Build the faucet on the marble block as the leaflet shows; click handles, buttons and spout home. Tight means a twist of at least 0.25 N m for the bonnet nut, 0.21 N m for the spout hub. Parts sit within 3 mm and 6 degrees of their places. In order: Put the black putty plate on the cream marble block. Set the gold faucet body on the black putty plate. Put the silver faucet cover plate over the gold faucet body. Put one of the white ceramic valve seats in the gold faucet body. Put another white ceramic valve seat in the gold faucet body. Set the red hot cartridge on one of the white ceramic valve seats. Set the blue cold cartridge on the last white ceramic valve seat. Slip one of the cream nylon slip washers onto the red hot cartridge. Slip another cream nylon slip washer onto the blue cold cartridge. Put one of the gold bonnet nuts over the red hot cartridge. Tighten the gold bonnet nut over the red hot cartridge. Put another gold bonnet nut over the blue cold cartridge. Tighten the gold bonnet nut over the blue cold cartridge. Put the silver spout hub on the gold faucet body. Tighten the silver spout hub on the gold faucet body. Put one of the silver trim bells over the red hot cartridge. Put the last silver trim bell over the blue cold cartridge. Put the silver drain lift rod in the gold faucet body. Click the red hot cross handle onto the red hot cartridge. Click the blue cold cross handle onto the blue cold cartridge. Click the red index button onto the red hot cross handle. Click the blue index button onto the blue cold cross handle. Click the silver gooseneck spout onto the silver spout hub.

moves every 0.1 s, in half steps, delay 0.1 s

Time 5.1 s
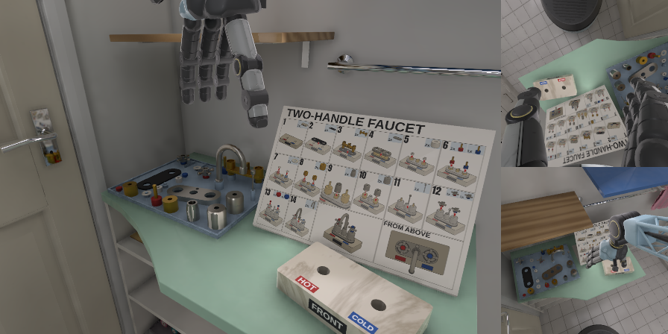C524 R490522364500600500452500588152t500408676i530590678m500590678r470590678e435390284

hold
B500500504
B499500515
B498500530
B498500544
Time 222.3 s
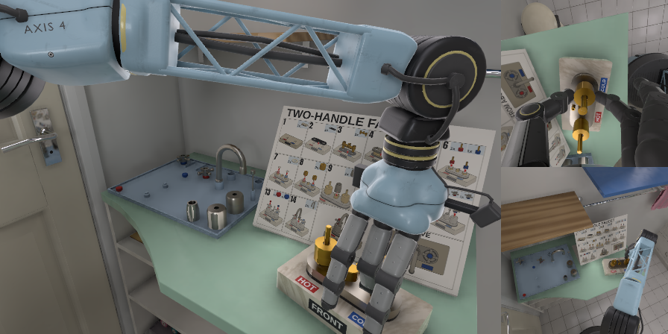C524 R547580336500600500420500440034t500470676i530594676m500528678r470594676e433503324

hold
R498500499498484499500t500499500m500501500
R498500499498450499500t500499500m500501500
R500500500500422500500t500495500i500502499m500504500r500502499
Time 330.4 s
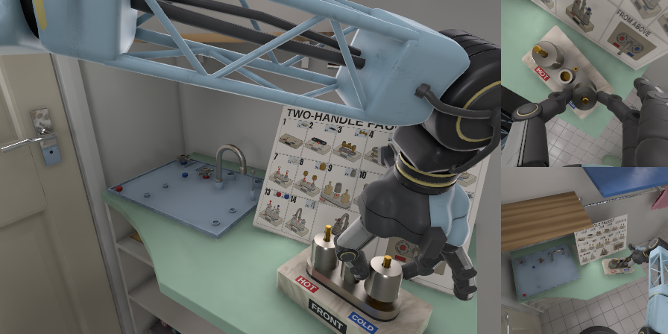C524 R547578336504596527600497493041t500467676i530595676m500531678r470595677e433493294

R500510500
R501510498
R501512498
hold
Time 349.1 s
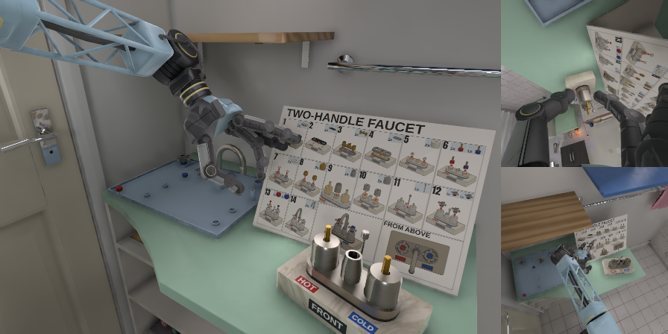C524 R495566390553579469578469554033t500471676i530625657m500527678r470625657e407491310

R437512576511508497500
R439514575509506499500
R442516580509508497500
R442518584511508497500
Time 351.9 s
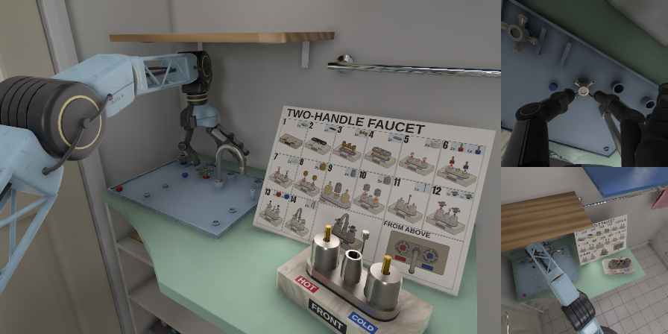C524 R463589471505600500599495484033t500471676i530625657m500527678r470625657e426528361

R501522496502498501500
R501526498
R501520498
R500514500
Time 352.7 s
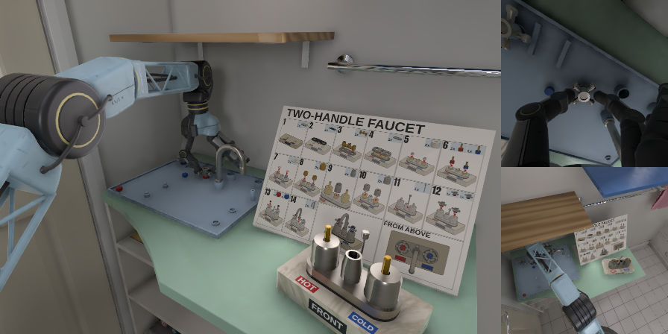C524 R463595470505600500599495485033t500471676i530625657m500527678r470625657e426527360

Rt500502500m500498500
Rt500505500m500495500
Rt500505500m500495500
Rt500505500m500495500
Rt500505500m500495500
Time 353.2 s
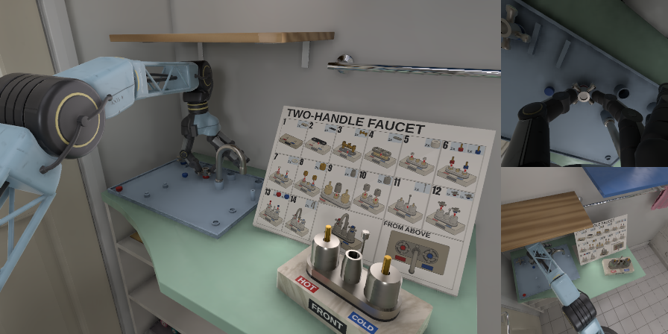C524 R463595470505600500599495485025t500475676i530625657m500523678r470625657e426527360

Rt500505500m500495500
Rt500501500m500494500
Rt500506498i500499501m500491497r500499501
Rt500517493i500494505m500475488r500495505
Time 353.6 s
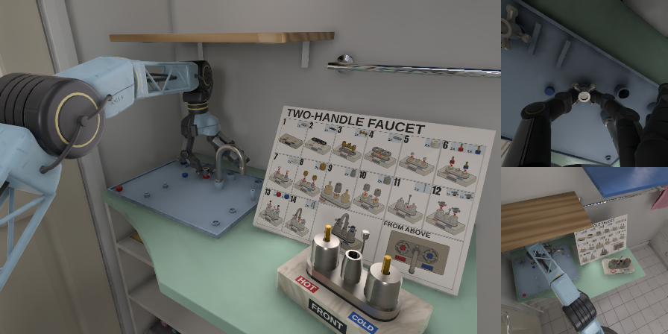C524 R463595470505600500599495485019t500477676i530625657m500519679r470625657e426527360

Rt500528487i500493506m500462478r500493506
Rt500530485i500492506m500459475r500493506
Rt500530485i500492506m500458475r500492506
Rt500529486i500492506r500492506
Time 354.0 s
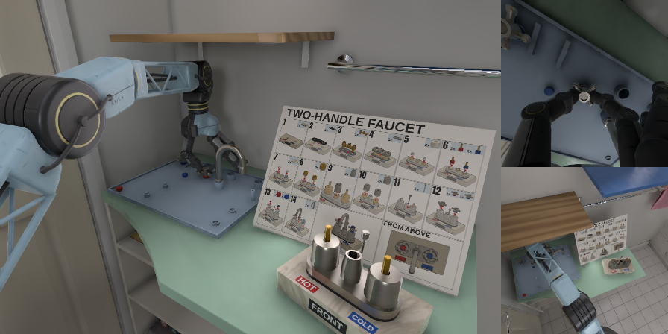C524 R463595470505600500599495485015t500479675i530616664m500517677r470617664e426527360

Ri500492505r500492506
Ri500492505r500492505
R498496499i500492505r500492505
R496484501i500492505r500494504
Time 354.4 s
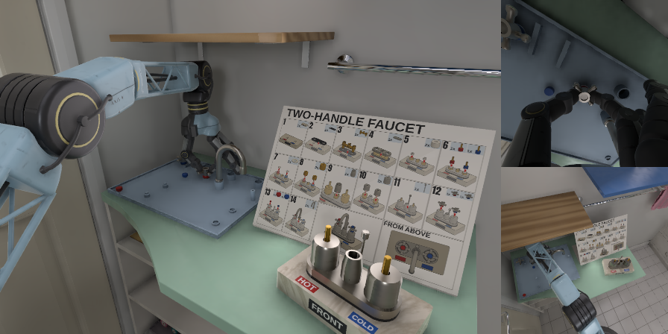C524 R463595470505600500599496485014t500479675i530606671m500517677r470606671e426527360

R489472501501500498500i500492505r500493504
R471474499500498494500i500493503r500496502
R449480496500494487500
R428484489499490483500i500497501r500498501
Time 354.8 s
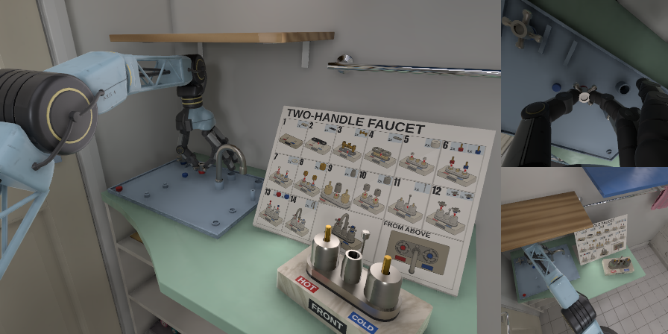C524 R459591470508600501599492486014t500480675i530597675m500517677r470601674e423525359

R418486479500490481500
R427484465500492481500
R444480452499494483500
R468472437500494487500
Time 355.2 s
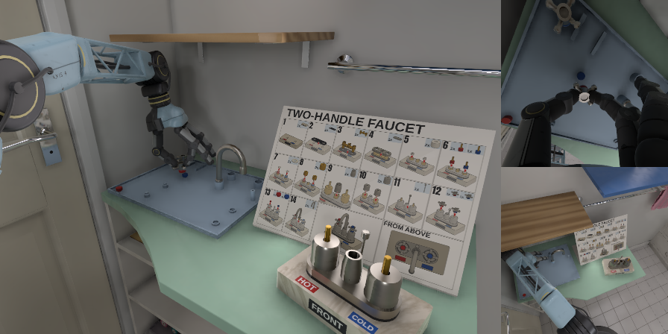C524 R442587463523597502597477493014t500480675i530596676m500517677r470599675e408512348

R487468424501494490500
R510464413
R525464407499500496500
R541466408499500497500
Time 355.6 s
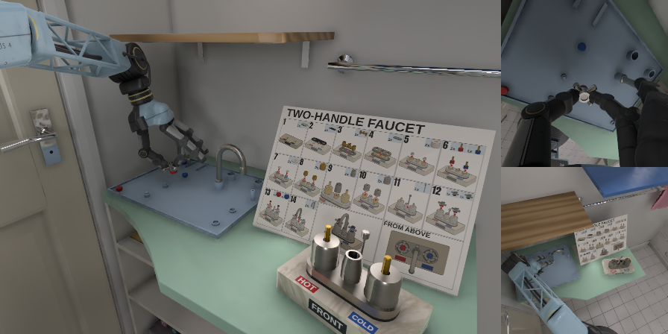C524 R443580445529596504596472496014t500480675i530596676m500517677r470599675e404499330

R547468415
R558470416499500504500
R563472418
R569474420498502506500
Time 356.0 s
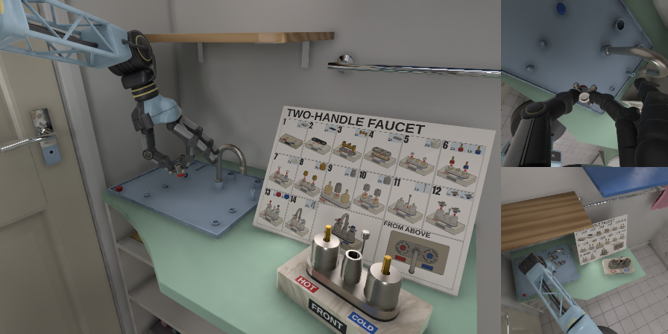C524 R453574429528596504596472496014t500480675i530596676m500517677r470599675e404494317

R570476422498502506500
R572478423498500506500
R573478425498500506500
R577482427498502506500
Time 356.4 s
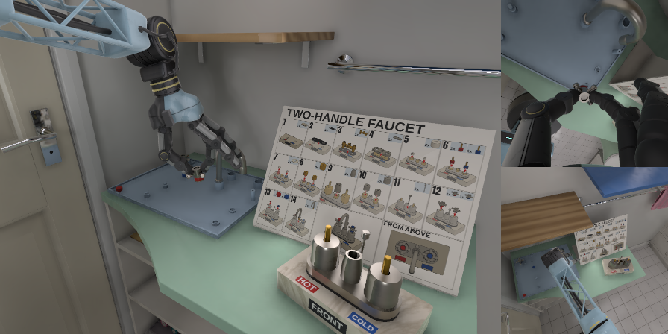C524 R471569410523597503597477496014t500480675i530596676m500517677r470599675e406489304

R577482427498502506500
R577480427500502506500
R579482427497502508500
R581484428497500508500
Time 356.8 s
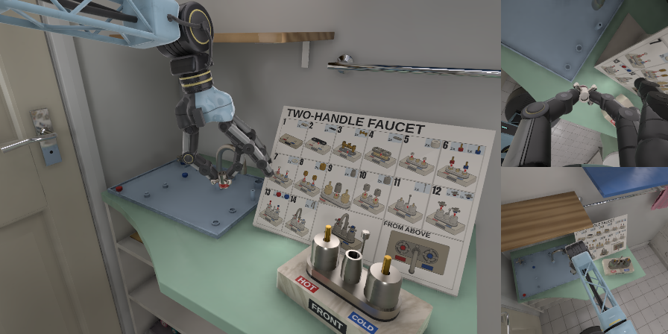C524 R487565394518598502598482495014t500480675i530596676m500517678r470599675e409488298

R580486430498500506500
R578486429498502506500
R580486430498502506500
R582488430500502506500
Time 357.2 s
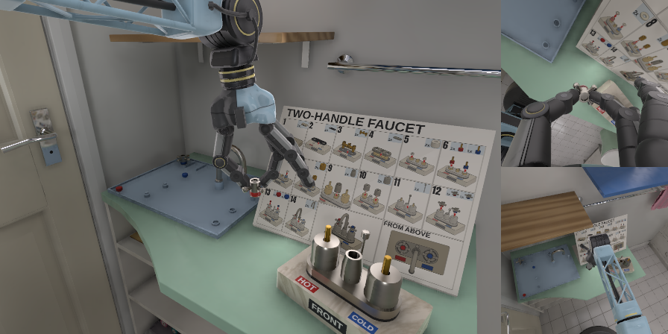C524 R505562378513599502599487495014t500480675i530596676m500517678r470599675e414489297

R581490428499502508500
R578490431497500508500
R574492436498500506500
R563496445499502504500
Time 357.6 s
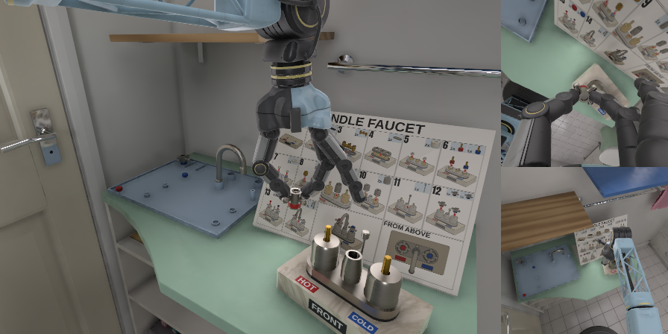C524 R520560365508600501600492494014t500480675i530596676m500517678r470599675e419490298

R551500454499502504500
R536506468
R524510478
R512506489
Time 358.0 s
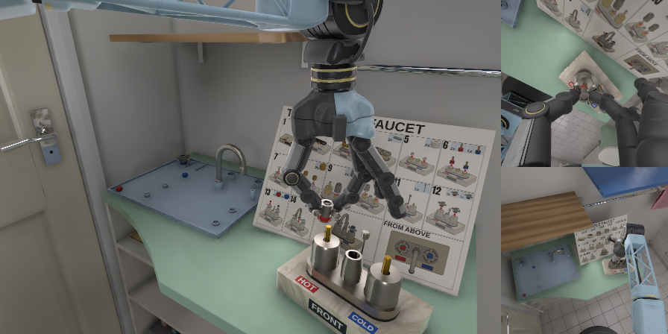C524 R530561356505600501600495494014t500480675i530596676m500517678r470599675e426492299

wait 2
R498498499500500500500
hold
R500500500
hold
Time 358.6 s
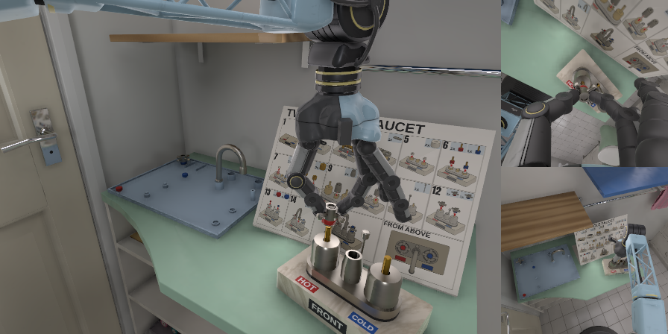C524 R531561356505600501600495494014t500480675i530596676m500517678r470599675e426492299

hold
R500500500500498500500
R499500502495486496500
R499504504490476492500
R496506505492482493500
